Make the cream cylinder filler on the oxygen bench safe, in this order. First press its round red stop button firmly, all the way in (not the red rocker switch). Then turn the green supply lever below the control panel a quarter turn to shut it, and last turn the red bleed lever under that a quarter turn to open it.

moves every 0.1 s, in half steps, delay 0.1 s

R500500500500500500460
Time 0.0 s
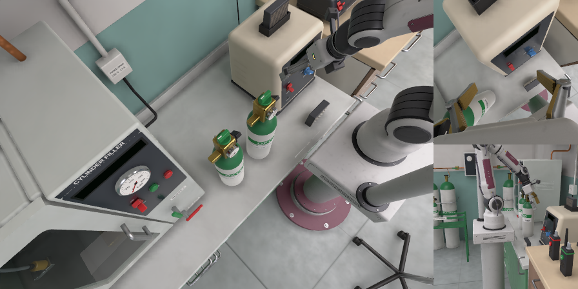C566 R553650376481591538595507532144

R500488496501500502460
R498468489505498504460
R492440482507496508500
R484416477509492508500
R471398470510490510500
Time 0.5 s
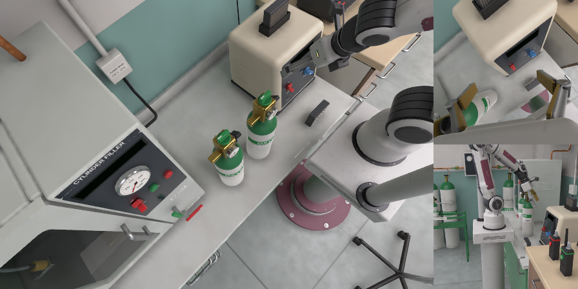C566 R552644374478589540594509533144

R459390466509488511500
R445392460509486511500
R435400455507484512460
R424410444507480512460
R419420436507478512460
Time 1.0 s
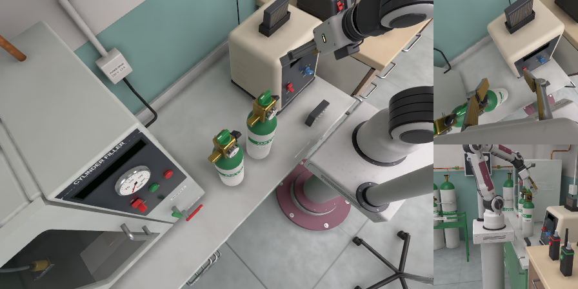C566 R542620365466583544589513543088

R415434424507474512460
R416444414507472512460
R418454406507470512462
R422462400507470512500
R424470396507470512500
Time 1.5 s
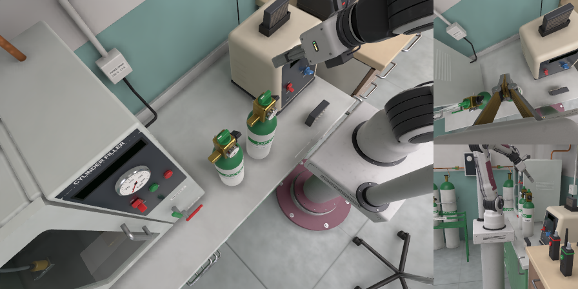C566 R525607350452578541579517559000

R426476392506470510500
R429482389506472510500
R431486388508472509500
R432492387508474509500
R432496387509476508500
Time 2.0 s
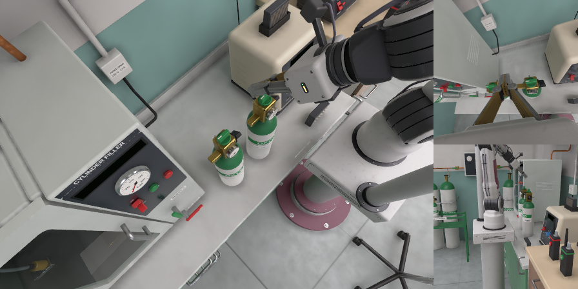C566 R509602326439571534563518575000

R431504388509478508500
R427510390511480507500
R425518393513482506500
R422528397512484505500
R419536404513486506500
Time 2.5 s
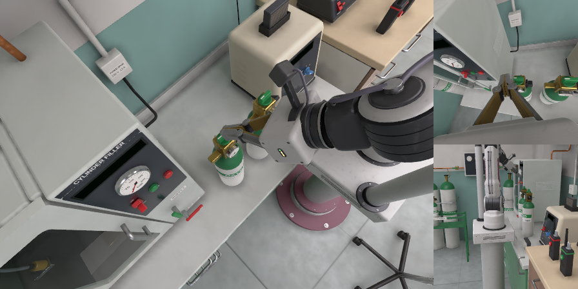C566 R492603299430565530549513586000

R417546412515488505500
R417552423516490504500
R417556437516492504500
R426550452514494504500
R440542468511496503500
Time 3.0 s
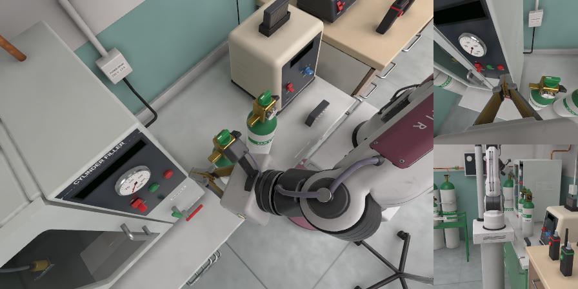C566 R474613281426559532542504591000

R460530482508498502500
R474518492
R488510495
R495502499501498502500
hold
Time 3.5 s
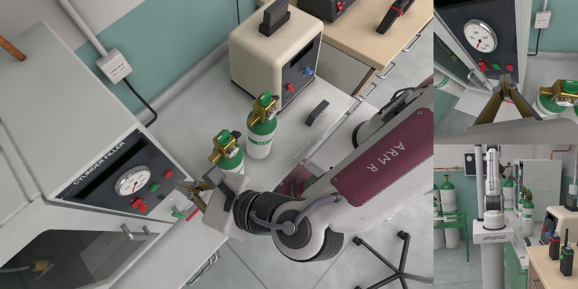C566 R467619277425557534541500591000

hold
hold
R487514510
R476526518
R465534527
R464526530
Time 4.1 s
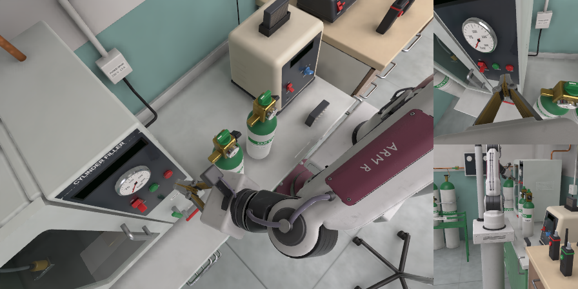C566 R465620278424556533540500592000

R468518528
R470512524
R474508519
R474510519
R476510518
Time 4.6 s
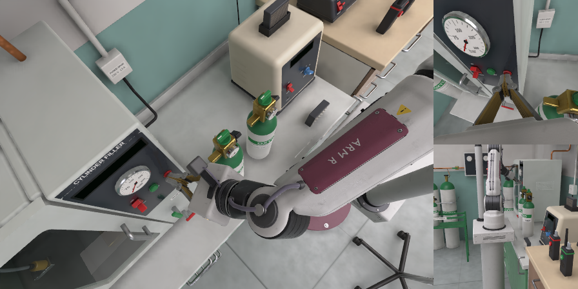C566 R459624283424556533540500592000

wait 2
R490508503
R504510486
R515522457
R522540430
R515562413
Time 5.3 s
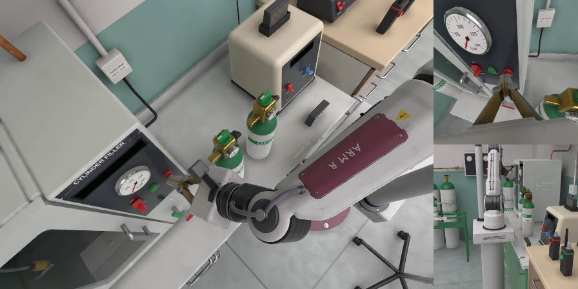C566 R460626281424556534540500591000

R498580413499500498500
R478594422
R465602435
R452606449499500498500
R444606463
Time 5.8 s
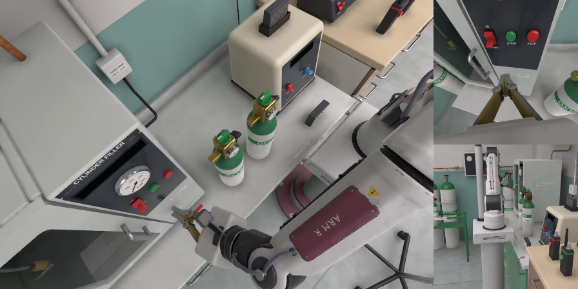C566 R458643263425557534541500591000

R440596479
R440586495
R443568510498500501500
R451554519
R466538524
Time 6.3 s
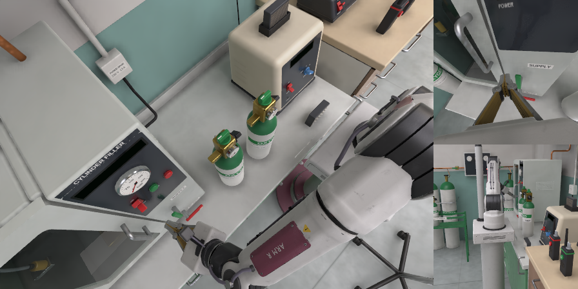C566 R446664259426557534541499591000

R482526529
R503512529
R517500529
R528496532
R533496537
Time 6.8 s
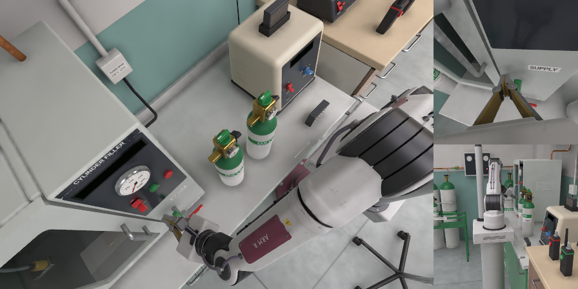C566 R442669263425557534541500591000

R535500537
R538504538
R539516540
R541524539
R536534535
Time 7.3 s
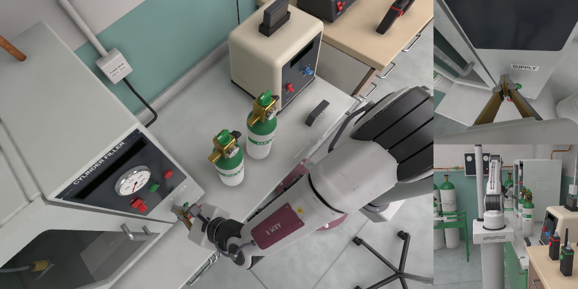C566 R449669271425557533541501591000

R533540529
R524540521
R516538512
R511530507
R508520502
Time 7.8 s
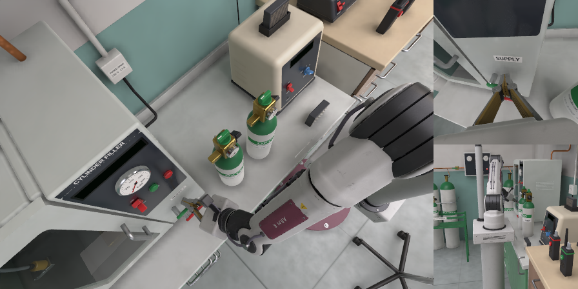C566 R454675276424556533541501591000

hold
hold
R512500500
R519486496
R532472491
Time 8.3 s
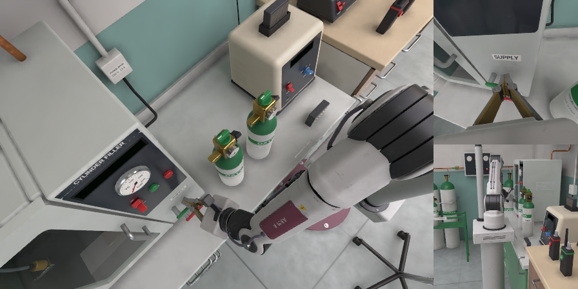C566 R455676277424556534541501591000

R544470480
R553492476
R559526471
R555570475
R542600481499500498500
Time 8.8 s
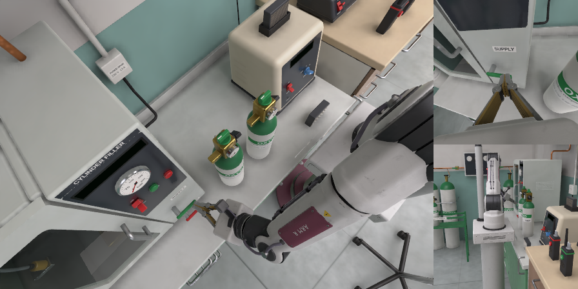C566 R465675272425557534541500591000

R525620488498500497500
R515626494
R503628498500500496500
R497624502498500497500
R483610507498500497500
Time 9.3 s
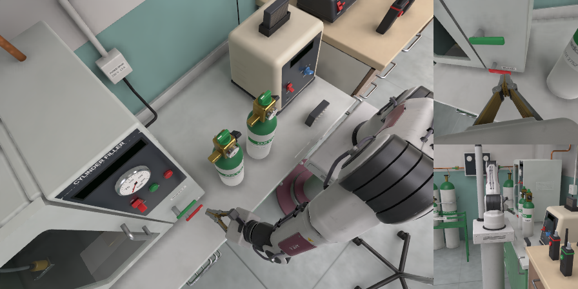C566 R470702270426559534541500591000

R475594512
R462566517
R455542521
R453516522
R459500521
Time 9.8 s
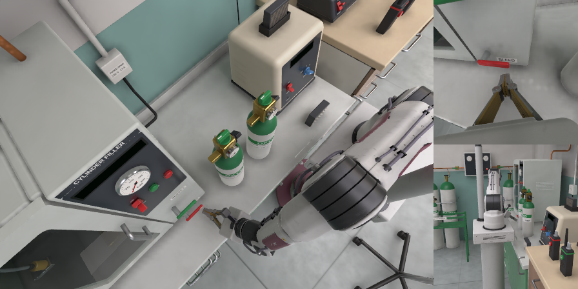C566 R463719274427560534542500591000

R474480515
R488466511
R497452506
R495442507
R489440504500500500500
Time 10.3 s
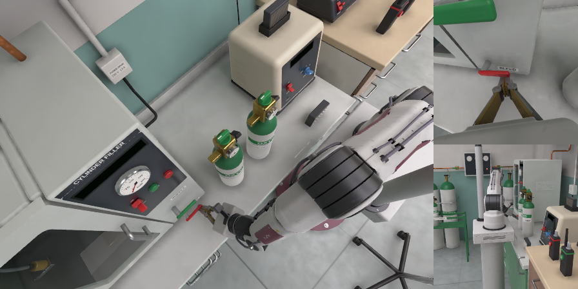C566 R459715276427560533541500591000

R482440501
R474438492
R466442485
R461452476
R462464474
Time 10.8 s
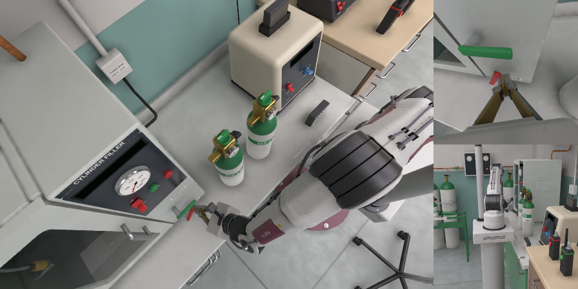C566 R455703275428561533541499591000

R463476473
R470484476
R480490481
hold
hold
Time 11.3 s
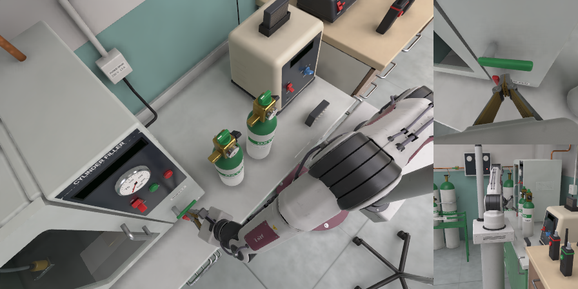C566 R450700271428561534542499591000

R490494490
hold
R492494491
R503488494
R519480496
R539464491498494501500
R555452487499492498540
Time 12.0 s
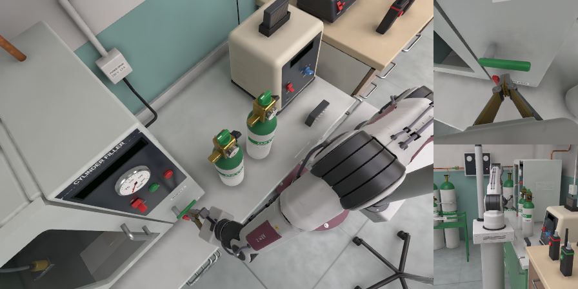C566 R451699271428561534542500591000

R561440481498488497540
R558432476499484494540
R550432474497486495540
R541436474499488494540
R530450480498494497540
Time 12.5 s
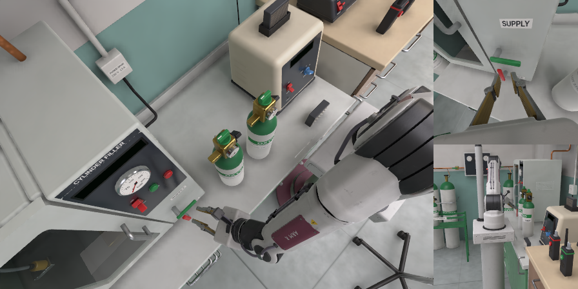C566 R464684266426563525532500595043

R522462485499498498540
R514480492499500498540
R505490497502500499540
R500498500502500499540
R500500500500500500534
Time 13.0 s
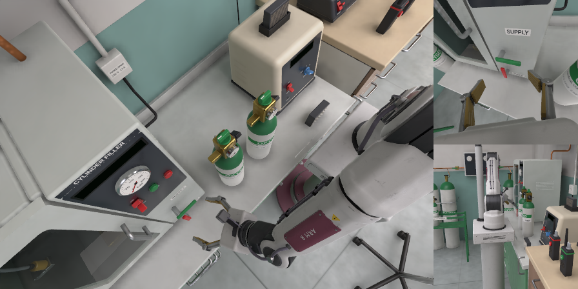C566 R468678264427564523530500595123

R500500500
hold
hold
hold
hold
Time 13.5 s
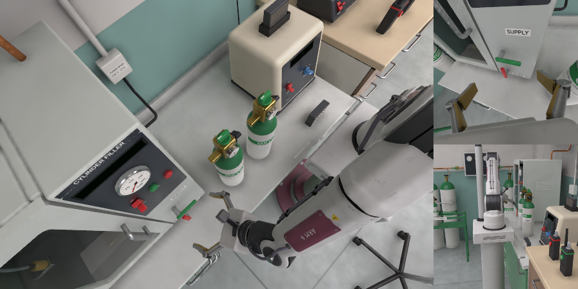C566 R468678264427564523530500595144

hold
hold
hold
hold
hold
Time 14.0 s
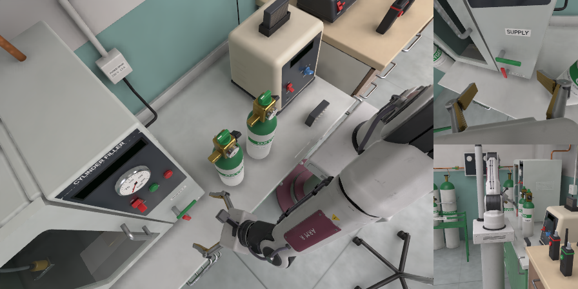C566 R468678264427564523530500595144

done
